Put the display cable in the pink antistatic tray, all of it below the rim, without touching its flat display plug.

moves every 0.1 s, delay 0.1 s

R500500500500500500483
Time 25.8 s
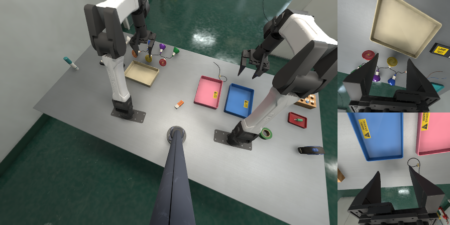C569 R607628354499600497403500525075 L463628390500600498403500525075

R498501503
R495503509500499500472
R490507520501498500500
R481511531501497500483
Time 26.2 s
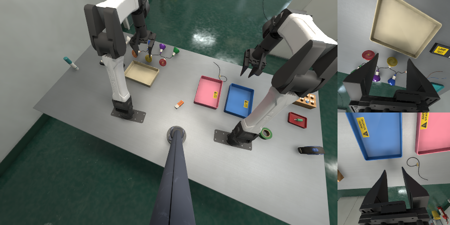C569 R606629356499600497403500524041 L463628390500600498403500525075

R476515539502497499500
R475518545503497499500
R478521544504497500500
R479525542505497500500
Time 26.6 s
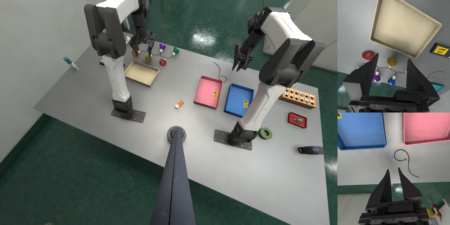C569 R598634369500600500402500520024 L463628390500600498403500525075

R481528535504497499500
R483530531503497499500
R487526524502497500500
R491520517501497500500
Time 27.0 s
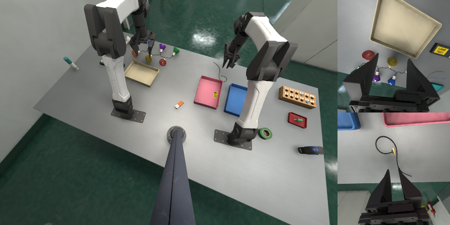C569 R590645384500600505401499515024 L463628390500600498403500525075

R495512510
hold
hold
hold
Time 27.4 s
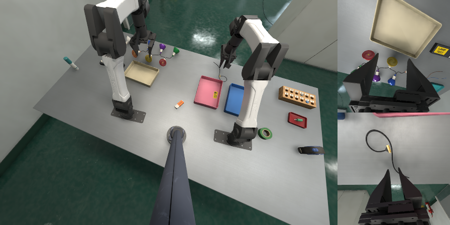C569 R589648388500600506401499514024 L463628390500600498403500525075

R499510500
R499516501498500500500
R499521502497499500500
R499522502497499500500
R500518501498499500500
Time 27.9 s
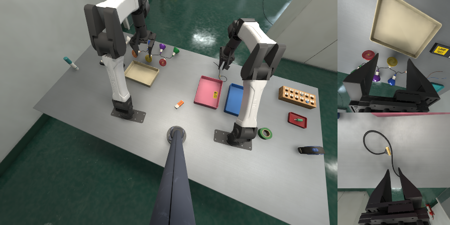C569 R588653388500600504401499513024 L463628390500600498403500525075

R500512501499499500477
hold
R499511501
hold
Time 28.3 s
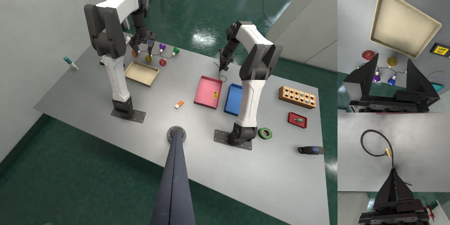C569 R589655388500600503401500512001 L463628390500600498403500525075

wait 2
R498504502506500500500
R498496503512500500500
R498480501512499500500
R497464499509498500500
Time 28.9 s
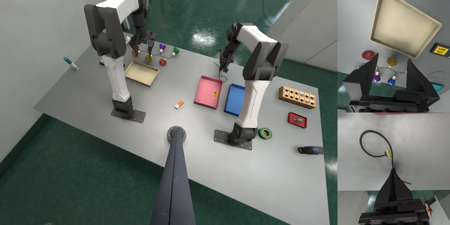C569 R589654389501599512401499513001 L463628390500600498403500525075

R497450500509497500500
R497444498509497500500
R497439499510496499500
R497439500511496499500
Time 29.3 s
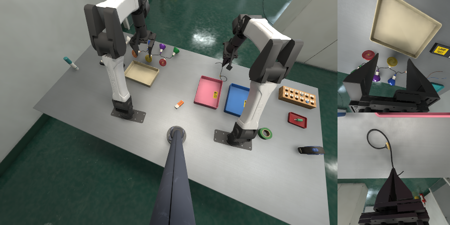C569 R588642389501598521400498510001 L463628390500600498403500525075

R498441499510496499500
R499445496509496499500
R496449489508496499500
R490452482507496499500
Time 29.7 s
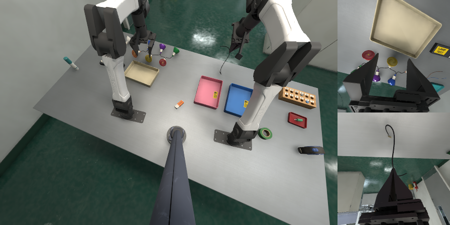C569 R588617389500593536400499504001 L463628390500600498403500525075

R482462473505496500500
R476475465501496501500
R473489456496496501500
R472498452493496501500
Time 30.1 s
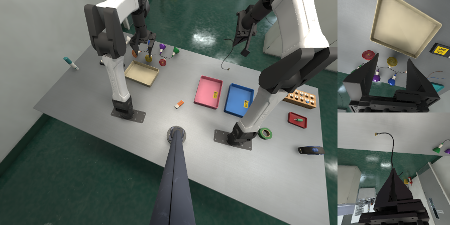C569 R583603382499590543400499499001 L463628390500600498403500525075

R472502451492496501500
R473502452493496501500
R473500453495496502500
R473498452496496502500
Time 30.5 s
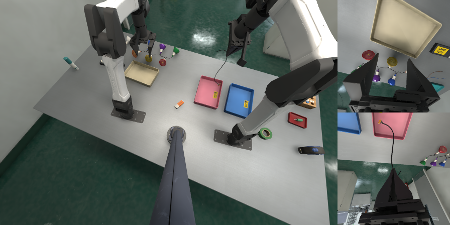C569 R570602362494594534400496493001 L463628390500600498403500525075

R473499454496496501500
R473501457496496501500
R477502463496496501500
R483500471498497501500
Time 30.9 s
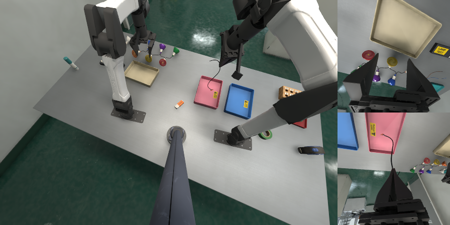C569 R560602347490595530401494487001 L463628390500600498403500525075

R489499479499498500500
R494499486499498500500
R497500493
R499500497
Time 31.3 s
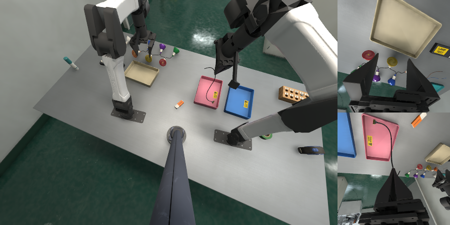C569 R554602336488596527402492483001 L463628390500600498403500525075

hold
hold
hold
hold
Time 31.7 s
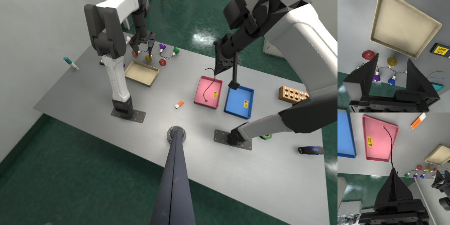C569 R553602336488596527402492483001 L463628390500600498403500525075

hold
hold
hold
hold
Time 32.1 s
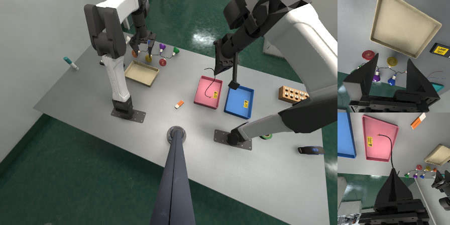C569 R553602336488596527402492483001 L463628390500600498403500525075

hold
hold
hold
hold
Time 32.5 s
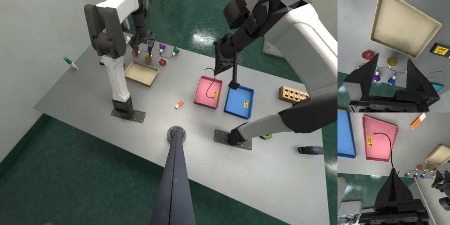C569 R553602336488596527402492483001 L463628390500600498403500525075

hold
hold
hold
hold
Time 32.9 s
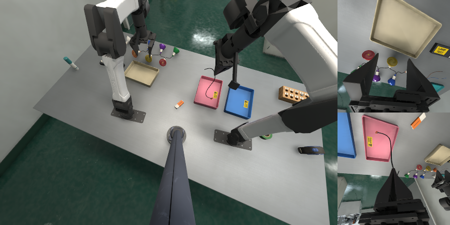C569 R553602336488596527402492483001 L463628390500600498403500525075

hold
hold
hold
hold
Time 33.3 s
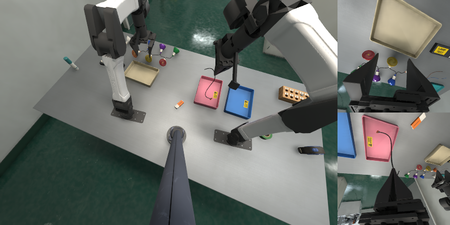C569 R553602336488596527402492483001 L463628390500600498403500525075

hold
hold
hold
R500501499
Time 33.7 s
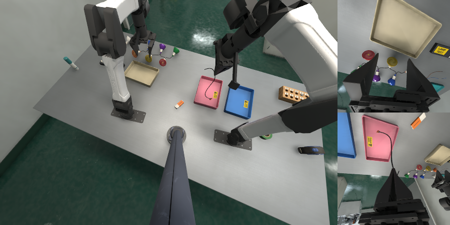C569 R553602336488596527402492483001 L463628390500600498403500525075

R502506500498500499500
R504515502495500497500
R507528505493499496500
R510541509493499496500
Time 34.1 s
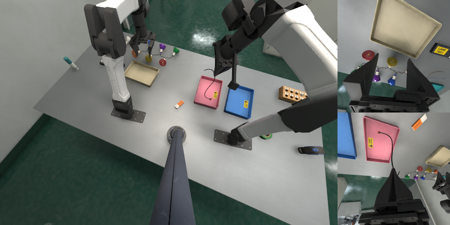C569 R554605336489597524402493483001 L463628390500600498403500525075

R513546512492499496500
R516545514492499496500
R522540519492499496500
R527536522492499496500
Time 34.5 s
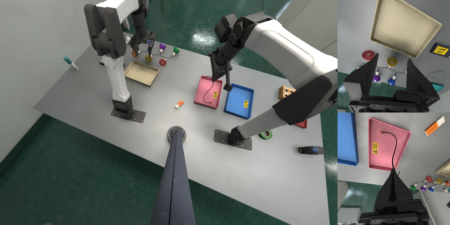C569 R559621341495599514402497482001 L463628390500600498403500525075

R529533524492499497500
R528533524492499498500
R523538520495499499500
R517543515497499500500
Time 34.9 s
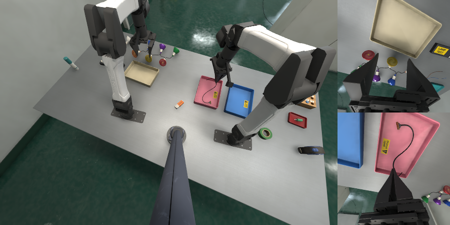C569 R570634349500600503402500481001 L463628390500600498403500525075

R510541507
R504536503499499500500
R501526500
R500518500
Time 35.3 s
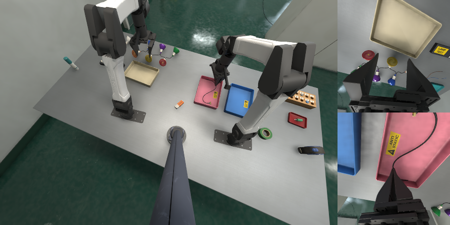C569 R574650353500600500402500480001 L463628390500600498403500525075

R500510499
hold
R499502499500499500500
R499502499
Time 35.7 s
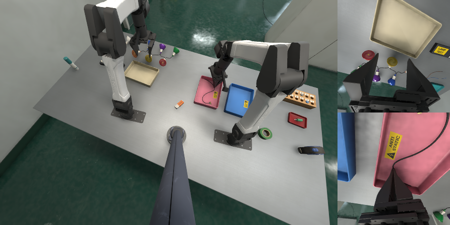C569 R574654354500600500402500480001 L463628390500600498403500525075

hold
hold
R500501499499500500513
hold
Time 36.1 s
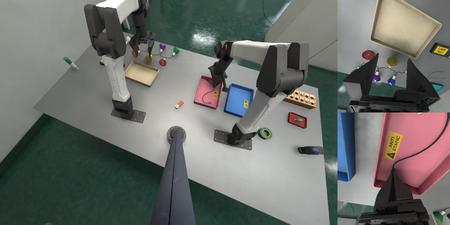C569 R574654354500600501402500479004 L463628390500600498403500525075

hold
hold
R500500499
R499495499
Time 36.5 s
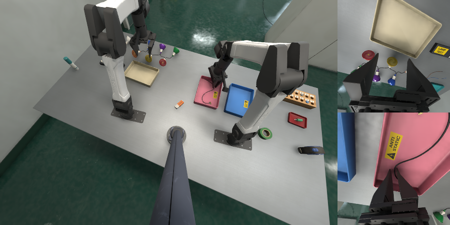C569 R574654354500600500402500479014 L463628390500600498403500525075

R497486500
R498472502
R497459503
R496451505
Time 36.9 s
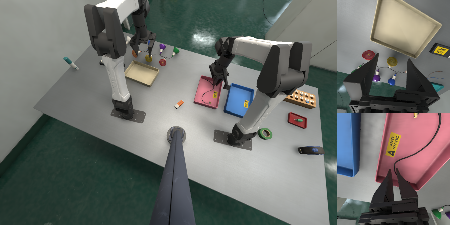C569 R574648354500600499402500479014 L463628390500600498403500525075

R496450507
R497460507
R498474506
R499488503
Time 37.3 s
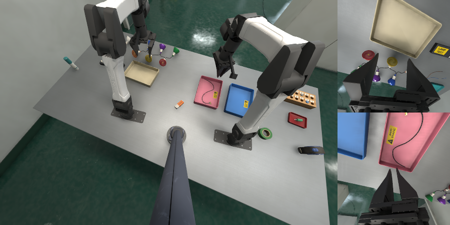C569 R573631356500600501402500479014 L463628390500600498403500525075

hold
hold
hold
hold
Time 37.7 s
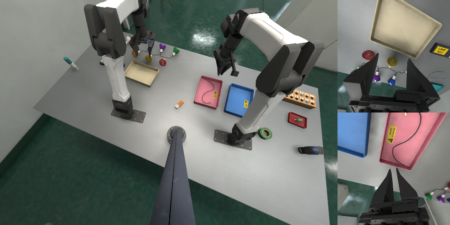C569 R573628357498600500401498484014 L463628390500600498403500525075

hold
hold
hold
hold
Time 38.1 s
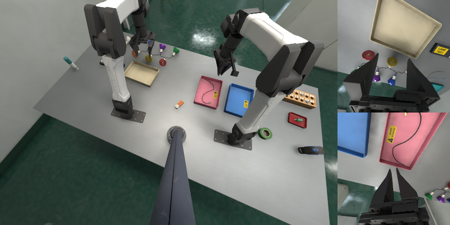C569 R573628357500600500402500479014 L463628390500600498403500525075

hold
hold
hold
hold
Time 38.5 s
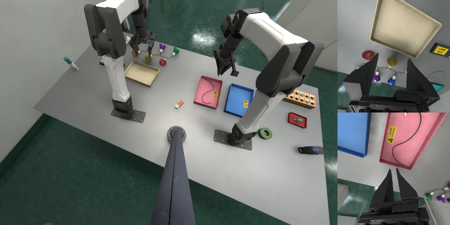C569 R573628357500600500402500479014 L463628390500600498403500525075

done
